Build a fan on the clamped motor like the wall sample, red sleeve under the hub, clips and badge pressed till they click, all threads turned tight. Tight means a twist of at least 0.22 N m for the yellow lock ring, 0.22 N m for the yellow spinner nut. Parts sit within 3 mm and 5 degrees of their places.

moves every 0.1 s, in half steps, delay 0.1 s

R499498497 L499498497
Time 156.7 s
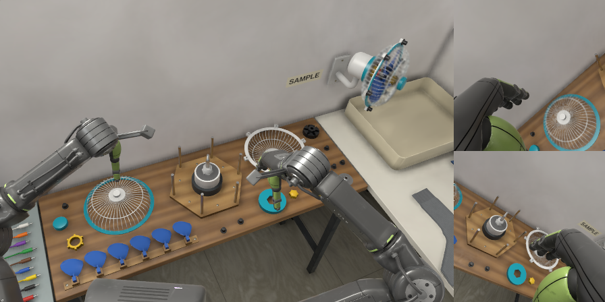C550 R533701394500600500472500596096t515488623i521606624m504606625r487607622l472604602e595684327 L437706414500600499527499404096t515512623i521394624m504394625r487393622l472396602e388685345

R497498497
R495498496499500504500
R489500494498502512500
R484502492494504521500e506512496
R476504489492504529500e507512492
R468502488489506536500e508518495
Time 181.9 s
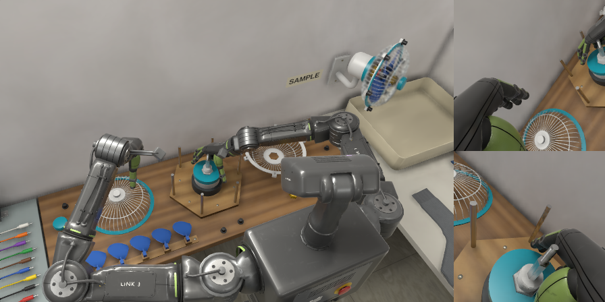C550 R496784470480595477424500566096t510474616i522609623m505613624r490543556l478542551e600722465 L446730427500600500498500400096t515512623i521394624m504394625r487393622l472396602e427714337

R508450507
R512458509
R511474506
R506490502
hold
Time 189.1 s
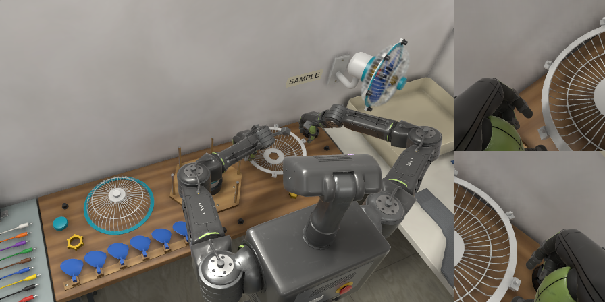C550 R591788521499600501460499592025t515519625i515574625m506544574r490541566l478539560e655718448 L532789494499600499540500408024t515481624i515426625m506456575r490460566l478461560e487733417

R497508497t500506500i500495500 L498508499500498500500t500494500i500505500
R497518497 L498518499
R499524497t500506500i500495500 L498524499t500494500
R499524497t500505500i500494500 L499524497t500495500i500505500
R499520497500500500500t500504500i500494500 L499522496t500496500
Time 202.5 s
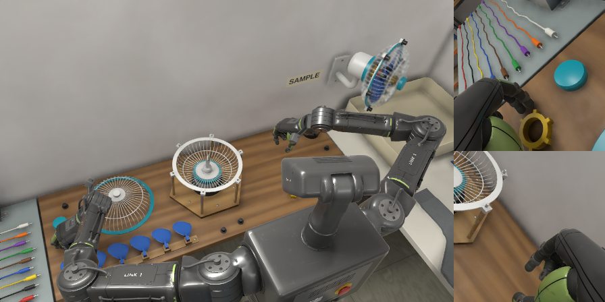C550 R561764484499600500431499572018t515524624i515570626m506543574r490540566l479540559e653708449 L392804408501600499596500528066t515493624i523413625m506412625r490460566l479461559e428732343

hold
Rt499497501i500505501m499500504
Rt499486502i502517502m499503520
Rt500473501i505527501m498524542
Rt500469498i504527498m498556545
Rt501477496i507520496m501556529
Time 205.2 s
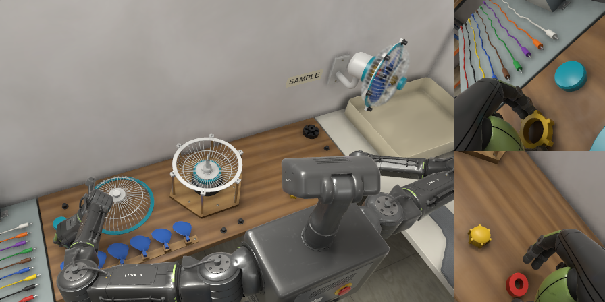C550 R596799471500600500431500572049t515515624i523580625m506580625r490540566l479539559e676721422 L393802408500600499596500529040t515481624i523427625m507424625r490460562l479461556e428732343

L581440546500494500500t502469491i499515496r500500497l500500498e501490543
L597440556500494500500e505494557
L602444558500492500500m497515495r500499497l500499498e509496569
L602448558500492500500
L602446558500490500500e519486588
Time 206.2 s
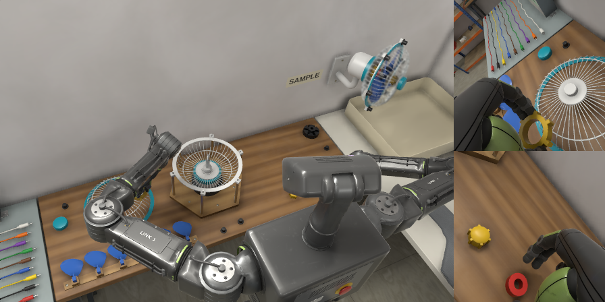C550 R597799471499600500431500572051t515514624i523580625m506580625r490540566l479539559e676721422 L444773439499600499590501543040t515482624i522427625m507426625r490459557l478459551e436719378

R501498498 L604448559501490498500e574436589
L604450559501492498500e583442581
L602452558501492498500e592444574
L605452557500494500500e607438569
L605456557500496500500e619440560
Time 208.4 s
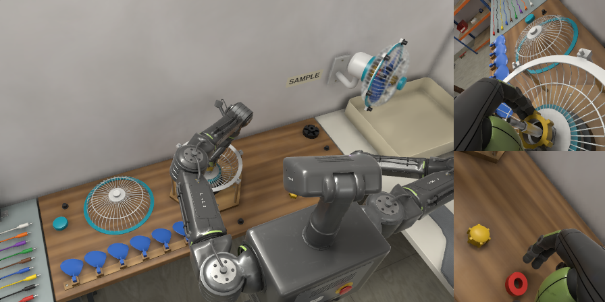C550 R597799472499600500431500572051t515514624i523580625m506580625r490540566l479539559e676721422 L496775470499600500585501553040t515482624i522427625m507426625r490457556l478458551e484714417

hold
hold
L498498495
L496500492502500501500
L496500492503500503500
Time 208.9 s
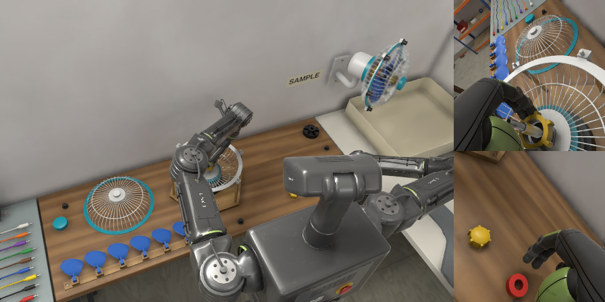C550 R596799471499600500431500572051t515514624i523580625m506580625r490540566l479539559e676721423 L496775470499600500585501553040t515482624i523427625m508426625r490457556l478458551e483714417

L498504493e496514499
L499506496e498520499
L499508497
L499508497
R499498497 L499498497
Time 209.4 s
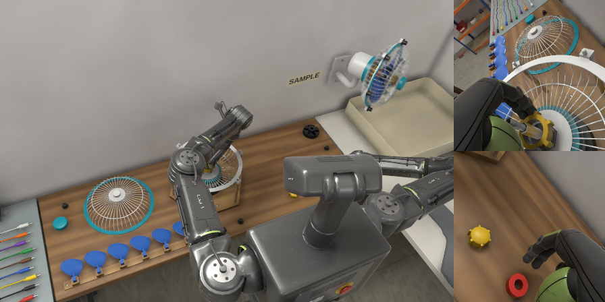C550 R596798471499600500431499572051t515514624i523580625m506580625r490540566l479539559e676720423 L495777469498600501585501553040t515482624i523427625m508426625r490457556l478458551e482717417

hold
hold
hold
hold
hold
Lt504469491i500514497m497517495
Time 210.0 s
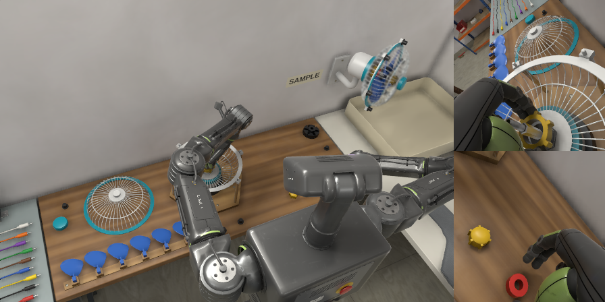C550 R596799471499600500431500572051t515514624i523580625m506580625r490540566l479539559e676720423 L495777469498600501585501553040t515482624i523427625m508426625r490457556l478458551e482717417

hold
L500500500
hold
L498500495
L498500493
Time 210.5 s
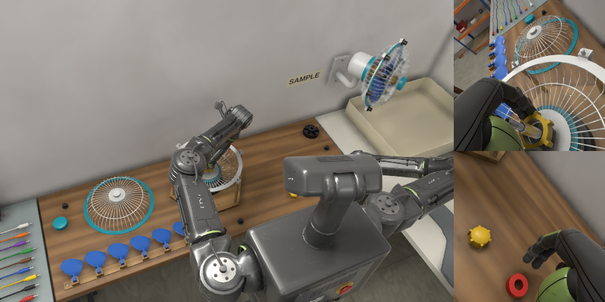C550 R596799471499600500431499572051t515514624i523580625m506580625r490540566l479539559e676720423 L495777469498600501585501553040t516482624i522427626m507426625r490457556l478458551e482717417

L500500494
hold
L501500498
hold
L499502497
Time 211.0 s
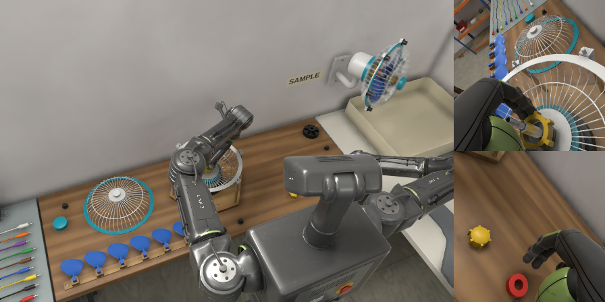C550 R596799471499600500431500572051t515514624i523580625m506580625r490540566l479539559e676720423 L496777469498600501585501553040t516482624i522427626m507426625r490457556l478458551e482717417

L497500497
L497498497501500498500t501468491i501514496m498516494
hold
hold
hold
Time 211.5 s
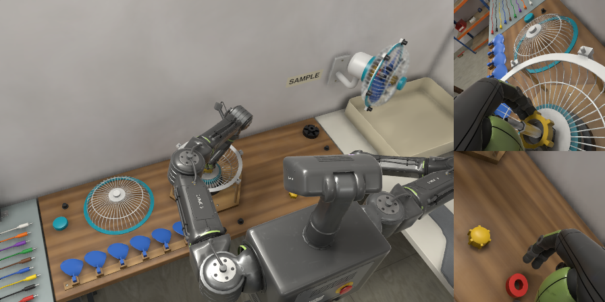C550 R596799471499600500431500572051t515514624i523580625m506580625r490540566l479539559e676720423 L495777469499600501585501553040t516482624i523428625m507426625r490457556l478458551e482717417

L499500497
L499502497
L497504497499500502500
L497504497
L499506496
L499506496
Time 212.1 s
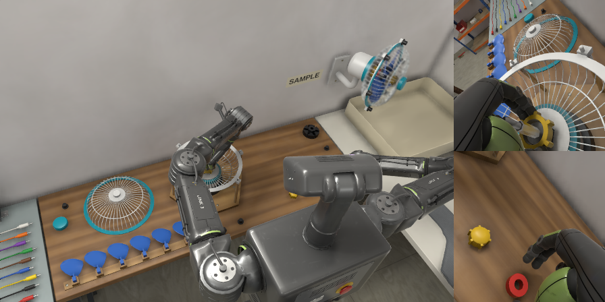C550 R596799471499600500431500572051t515514624i523580625m506580625r490540566l479539559e676720423 L495778469498600501585501553040t516482624i523428625m507426625r490457556l478458551e482718417

Lt500468491
L499498496
L498498495
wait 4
L497498497500526500500
L497498497500558500500i502513498e470468489
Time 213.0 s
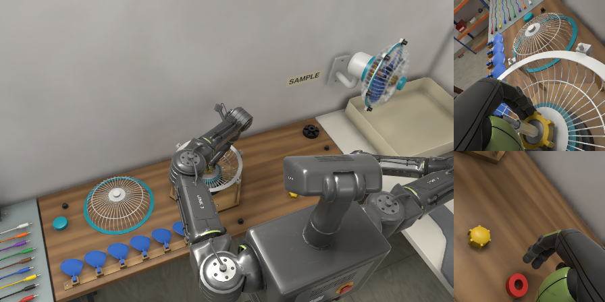C550 R596799471499600500431500572051t515514624i523580625m506580625r490540566l479539559e676720423 L495779469498600501585501553040t515482624i523428625m507426625r490457556l478458551e482718417

L497498497500586500500e454454481
L497498497500602500500
L497498497500612500500
L499498497500614500500i501512497
L501498498500614500500
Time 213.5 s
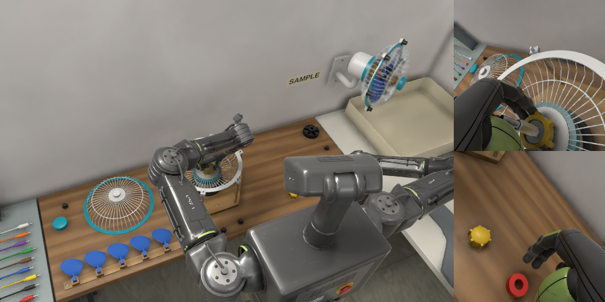C550 R596799471499600500431499572051t515514624i523580625m506580625r490540566l479539559e676720423 L495779469499600501599501488041t515483624i524428625m507425625r490457556l478458551e468710410

L501498498501606498500e430484447
L501498496501566498500
L501498496500526500500
Li499511498
hold
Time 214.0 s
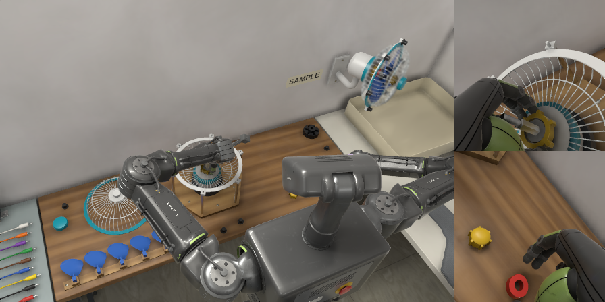C550 R596798471499600500431500572051t515514624i523580625m506580625r490540566l479539559e676720423 L495779470501600501559500419040t515482624i526428625m505424625r490457556l478458551e454706400

Lt503494499i501492500m500498500
Lt511521500i502487501m500487502
Lt510522501i502487501m501487502
Lt510526499i502487500m502487501
Lt504522496i497491500m500487500
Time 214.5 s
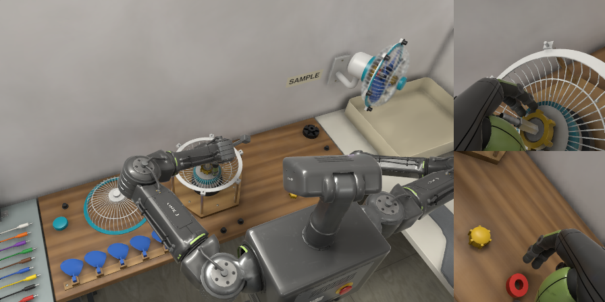C550 R596798471499600500431500572051t515514624i523580625m506580625r490540566l479539559e676720423 L495779469501600501559500419064t522495625i528417626m504414627r490457556l478458551e454706400

Lt498521493i495494500m499487499
Lt496518493i494498500m499488498
Lt495515492i496498500m499491498
Lt497511494i497498500
hold
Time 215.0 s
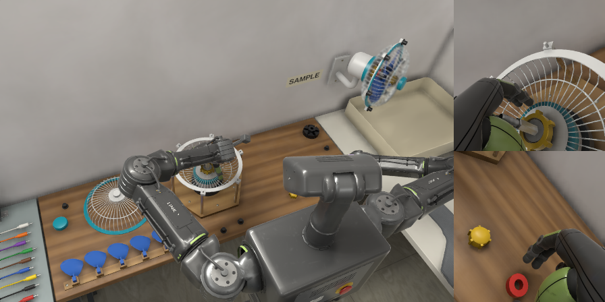C550 R596799471499600500431500572051t515514624i523580625m506580625r490540566l479539559e676720423 L495779470501600501559500419096t522525618i522408626m504396626r490457556l478458551e454706400

Li499498500
Li500498500
Li500498500
L496496499504500501500i500498500
L492490504517500506500i500497500
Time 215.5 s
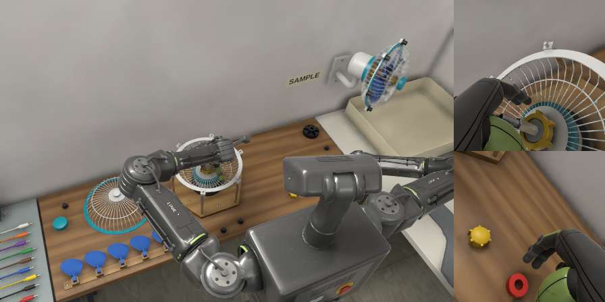C550 R596799471499600500431500572051t515514624i523580625m506580625r490540566l479539559e676720423 L495779470501600501559500419096t520532614i521404626m504394625r490457556l478458551e454706400

L486484510533500514500i500497500
L480476514549502524500i500496499
L479472516560504528500i500495499
L484476514558504527500i500495498e505518508
L485484507550504520500i500497499e502518505
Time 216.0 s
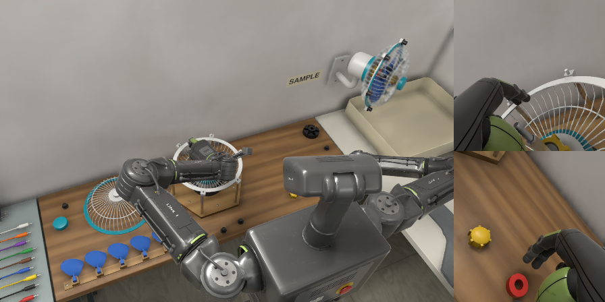C550 R596798471499600500431499572051t515514624i523580625m506580625r490540566l479539559e676720423 L490774475483591539553542426096t520532614i521398625m504394625r490457556l478458551e453708399

L466492500531502503500i500498499e477514481
L441502500510502484500i500501500e454508456
L436506517495502479500t500499501e458498457
L444510543485500482500t497495503i500502501e483492481
L475510563479500492500t498494504i500502501e520490520
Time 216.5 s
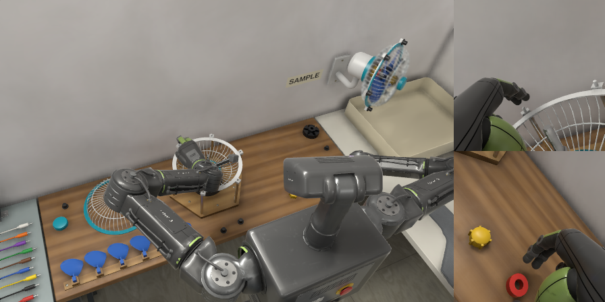C550 R596798471499600500431499572051t515514624i523580625m506580625r490540566l479539559e676721423 L481774477487584553553551433096t520534612i521397625m504394625r490457556l478458551e447711393

L510506567478500503500t499494504e546486544
L544498550482500515500t500494503i500498499e562488557
L563492525490500522500t501497502i500497499e569490557
L568486489503500522500t501502499i500498500e553492541
L557484459514500520500t501506497i500501501e530496522
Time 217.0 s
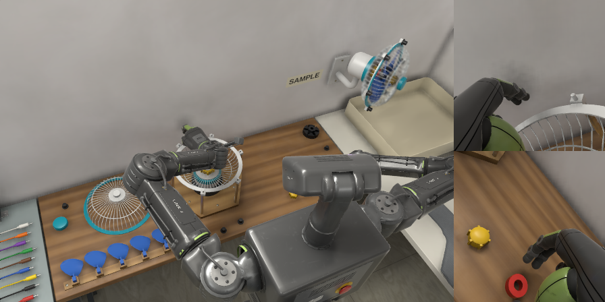C550 R596799472499600500431500572051t515514624i523580625m506580625r490540566l479539559e676720423 L484775490482590539551543425096t513524618i521397625m504394625r490457556l478458551e457707403

L532486435522500510500t500509495i500500501e503504503
L502490424522500499500t495511494i500498499e475504482
L464496436517500489500t490508495e447504459
L435502457511502481500t486503497i500499500e433506444
L426508492502502477500i500502501e443502447
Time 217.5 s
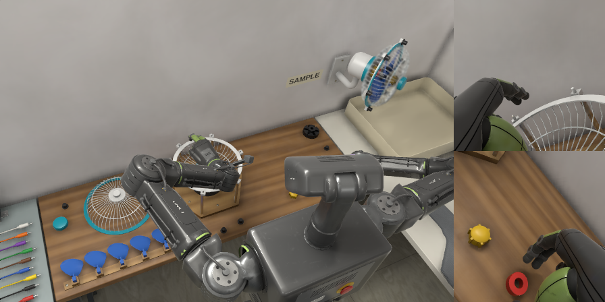C550 R597799471499600500431499573051t515514624i523580625m506580625r490540566l479539559e676721423 L488772477479581554550557434096t521532613i521394624m504394625r490457556l478458551e456708402

L434512525490502480500t491497501i500501501e464498464
L461514550479502488500i500499500e498488495
L490508562475502497500e527486525
L527500554480502508500t504500501e551486546
L550494537485502518500t507502500e564488553
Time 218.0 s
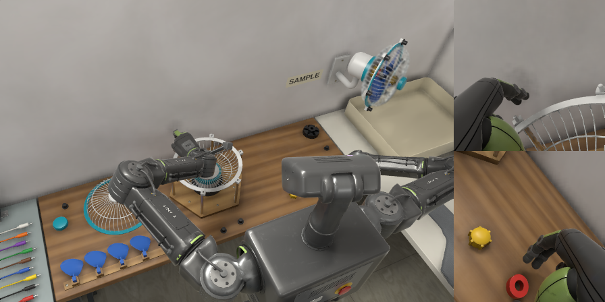C550 R596799471500600500431500572051t515514624i523580625m506580625r490540566l479539559e676721423 L478776487489590543555542427096t509530614i521394624m504394625r490457556l478458551e450706397

L563490508496502524500t510502500e563492548
L565488479507500522500t512504498e542508532
L549486448516500514500t511509496e505522508
L525486426521500506500t505511494e484522492
L485490429523500496500t497507496e461514473
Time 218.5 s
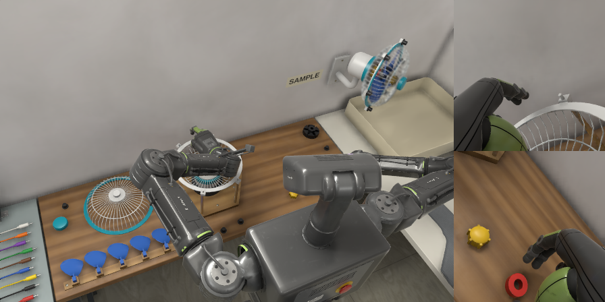C550 R597799472499600500431500573051t515514624i523580625m506580625r490540566l479539559e676721423 L491773485474585546546553429096t525525618i521394624m504394625r490457556l478458551e461707406

L455498443518500485500t492503498e445510457
L436506472508500479500t489500500e437506445
L430510504497502478500e446504449
L442512536487502483500t492496502e475494474
L466512558481500489500t495496502e510486508
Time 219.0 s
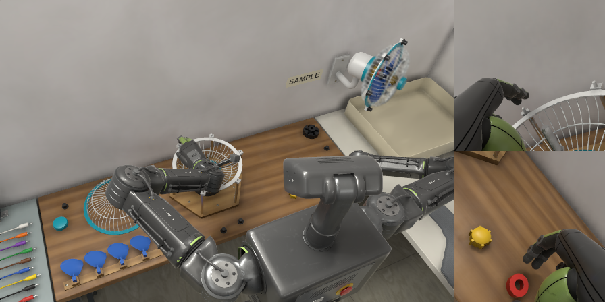C550 R596798471499600500431499572051t515514624i523580625m506580625r490540566l479539559e676721423 L480774478487584552554550433096t517532613i521394624m504394625r490457556l478458551e448709395

L505506562478500501500t495497501
L534498553481502512500t496497501
L557492529491502520500t499498501
L567490503496500522500t504501500e562492546
L554498473487498506500t507505499e538486524
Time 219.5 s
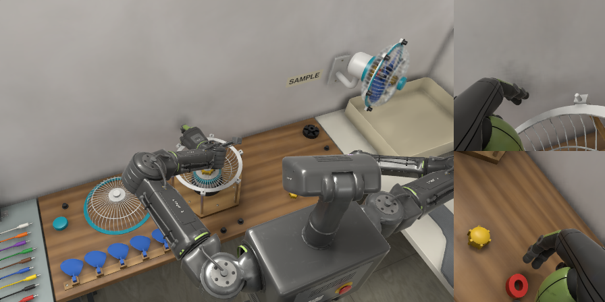C550 R596799472499600500431500572051t515514624i523580625m506580625r490540566l479539559e676720423 L484775491481590539550543425096t506523617i521394624m504394625r490457556l478458551e457706403

L534508448472496488500t510509496
L525518426459494477500t507514494
L521522414452494474500
L518520421456494475500t496506497m500503501e484490486
L514528437465496479500t500503498m499515504e490498492
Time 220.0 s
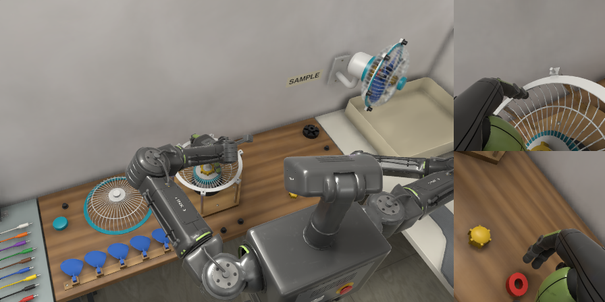C550 R596798471499600500431499572051t515514624i523580625m506580625r490540566l479539559e676721422 L494777476492599512557514419096t519528616i521393624m505384622r490457556l478458551e459702403

L507512469481498487500t501503498
hold
hold
hold
hold
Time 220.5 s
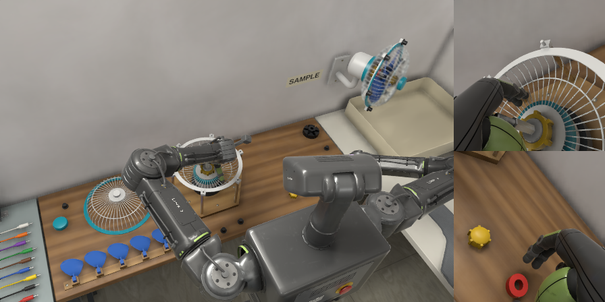C550 R596799471499600500431500572051t515514624i523580625m506580625r490540566l479539559e676720423 L496780470500600500559499419096t520532614i521394624m504397626r490457556l478458551e457701402

L499498497
L499500497500504500500t495469510i503515501m502510499r500503510l501503509
L499500497499508502500
L497500497499508502500i502514501m502511500
L499500497500506500500t500485503i500512500m501512500
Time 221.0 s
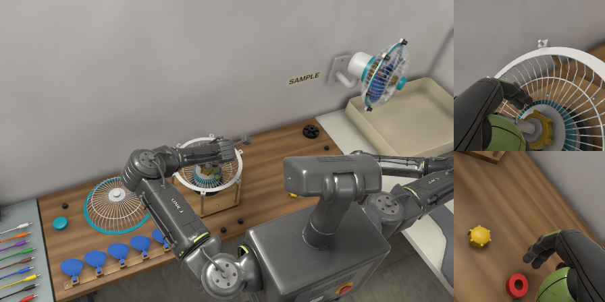C550 R596799471499600500431500572051t515514624i523580625m506580625r490540566l479539559e676720423 L496781470499600499556500417085t515507623i524408625m506406625r490460565l479461558e457702402

Lt500493500i500513500m500512500
Lt500495499i500511500m500512500
Lt500491499i500512500m500512500
Lt500490500i500499500m500512500
Lt500490500i500499500m500508500
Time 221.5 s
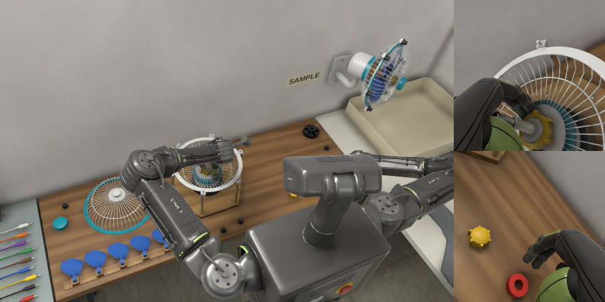C550 R596799471499600500431500572051t515514624i523580625m506580625r490540566l479539559e676720423 L496781470500600499554500416055t515492625i524422626m506423626r490460566l479461559e456702401

Lt500489500m500498500
Lt500489500
Lt500493500i500501500m500500499
L499500497500510500500t501494499i500506499m499510498r500500499l500500499
L499500497500530500500t501482496i499514498m499517496r500500497l500500498
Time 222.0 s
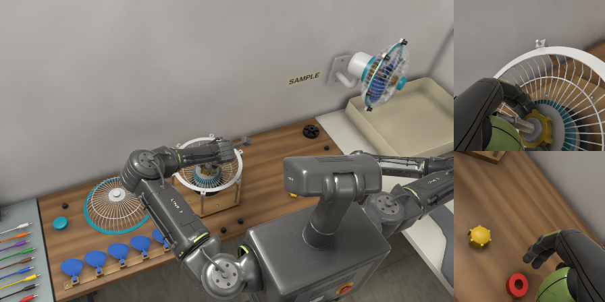C550 R596798471499600500431499572051t515514624i523580625m506580625r490540566l479539559e676720423 L496781470500600499554499416044t515480625i524419626m507423626r490460566l479461559e456702401

L499500497500554500500t503469490i498520496m499520494l501500497
L499498496501572498500r500500497e461498462
L499498496501580498500t502466488i498521496m500519494r500500497l501499497
L502500494500584500500t500467489e473492469
L502500494500578500500t497467489r500500497l500500498e488484481
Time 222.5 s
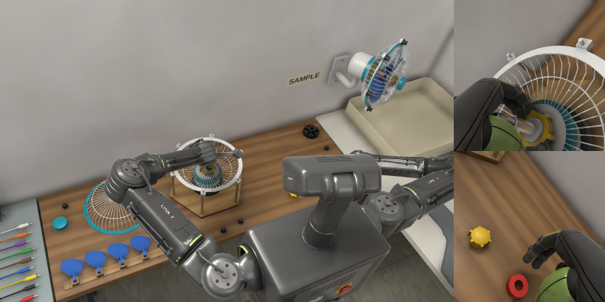C550 R596798471499600500431500572051t515514624i523580625m506580625r490540566l479539559e676720423 L495781470500600499500499400039t520479624i523421625m505428625r490460561l479461556e449702394

L504498495501568498500t495468489i499522496r500499497l500500498
L504498495501560498500e486522491
L504498495501552498500t492468489r500499497l500499498e478554490
L499498496500492500500t488467488m501516494l500499498e505494504
Lt485468489i499514497m502517494r500499498
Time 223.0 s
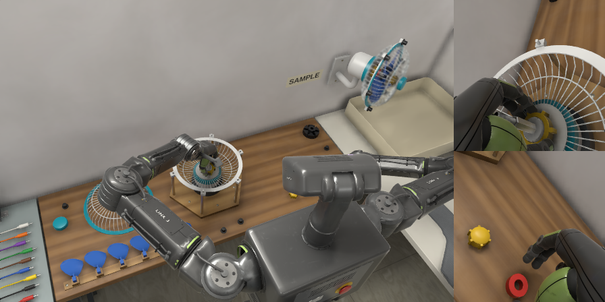C550 R596799471499600500431500572051t515514624i523580625m506580625r490540566l479539559e676720423 L495781470500600499451500413035t525478624i524428625m504429625r490459558l479460553e445704390

hold
Li498512497m502520492r499499499l500499499
hold
L494498500500504500500t490468488r499499499
L494498500500520500500
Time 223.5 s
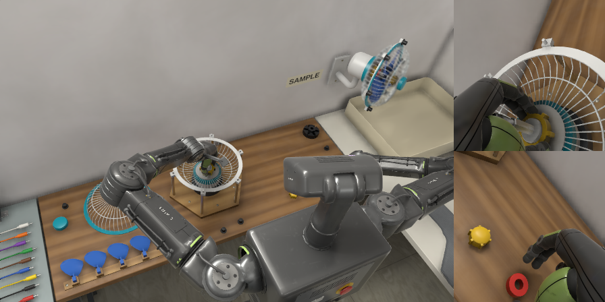C550 R596799471499600500431500572051t515514624i523580625m506580625r490540566l479539559e676720423 L496781470499600499462499407036t520479624i525428625m506427626r490458556l478459551e447700391

L494498500500540500500t489468488r500499500
L499498497500500500500
Lt483468488m500519493
L499498497
hold
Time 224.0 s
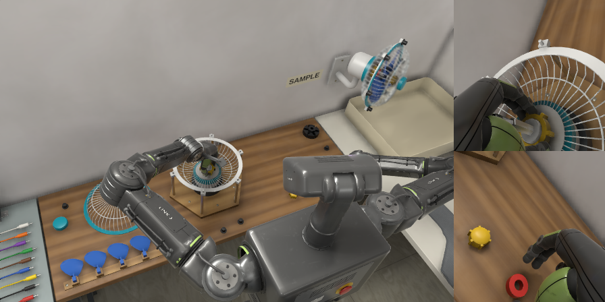C550 R596799471499600500431499572051t515514624i523580625m506580625r490540566l479539559e676720423 L496781470500600499458499409036t520479624i524428625m506427625r490457556l478459551e447700391

hold
Rt500502500i500499500m500499500 Lt489469489i500510498
R499508497t500506500i500495500m500495500 Lt493485496i500505499m500509497
R501518496 L496496499t500501500i500499500m500500501
R501522496i500495500m500495500 Lt500502500i499497500m500498500
R499518497t500504500i500495500m500495500 Lt499504500i499496500m500496500
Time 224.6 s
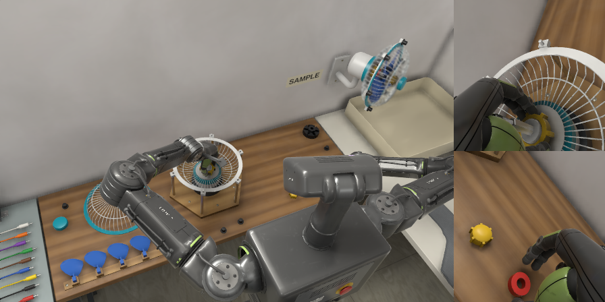C550 R596800471499600500431500572045t515517624i523577625m506577625r490540566l479539559e676721424 L496781470500600499458499409037t520479624i524428625m506427625r490457556l478459551e447700391

R497510497i500495500m500495500 L497496497t496512500i500488500m500489499r500501502l500501502
R499502497t500503500i500495500m500495500 L496490499t494515500i500484500m501486499r500501504l500501503
Rt500504500i500495500m500495500 L496468499t493514500i500483500m501487499r500503505l501503504
Rt500504500i500495500m500495500 L493444495500498500500t496504500i500495500m500497500r500501506l501501505
Rt500504500i500495500m500495500 L473422492500490500500t499498500i500503500m500502500r500500504
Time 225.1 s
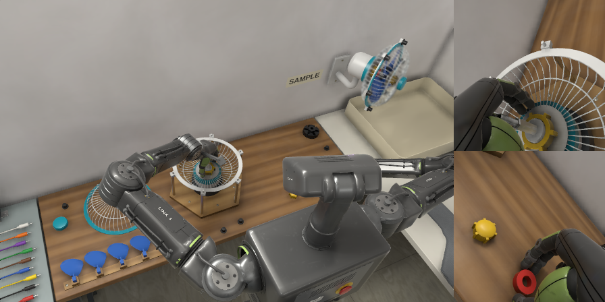C550 R596804471499600500431500572031t515523624i523569625m506569625r490540566l479539559e675721425 L495778470500600499458499409067t516494624i524411625m506412625r490459559l478460554e446699390

R499494497t500504500i500495500m500495500 L449412488500482500500r500499504l500500503
R491478497t500501500i500499500m501500500 L419420477500476500500r500500502
R475458497t500508498i500498499m500498499r500500499 L398438463500472500500r500500502l500500502e465476426
R441440498t501515496i499495498m500495497r500500497l501501498 L389466447500470500500r500501501l501500502e461486414
R409432499t501518495i499492498m499492497 L389492430500474500500r500501501e459504407
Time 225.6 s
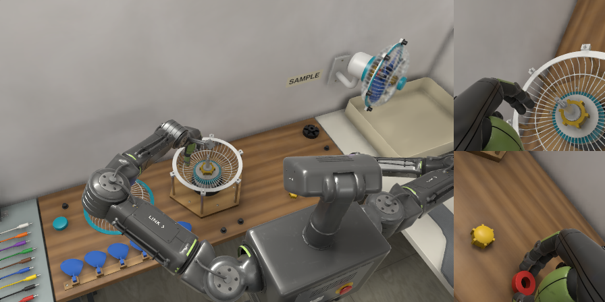C550 R594799471499600500431499573027t515524625i524565626m506566626r490540566l479539559e675721425 L479759465500600500474500403063t515492624i524414625m506414625r490459565l478461558e439692376

R389430500r500500497l501501497 L393510419498476499500e454534398
R384432498i499491498m500491497r500500497 L400520413498478499500
R382434497r500500497l500500498 L405524410500478500500
R384436496r500500497l500500498e400464583 L413526411500480500500e479554394
R384436498e392458574 L433522427500484500500e489550419
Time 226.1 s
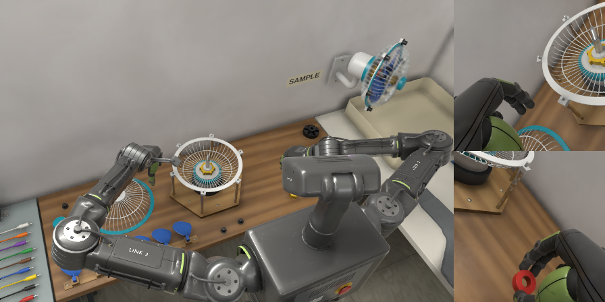C550 R566782471500600500431500572024t515527624i524565626m506565625r490540561l479540556e658716446 L452761444500600500496500400063t515492624i524414625m506414625r490460566l479461560e429699348

R384436498t502516496r500501497l500501498e388456562 L453518449499488502500
R384440498 L475510474
R384440498
R384440498r500501498l500501498
R384440498e384464515
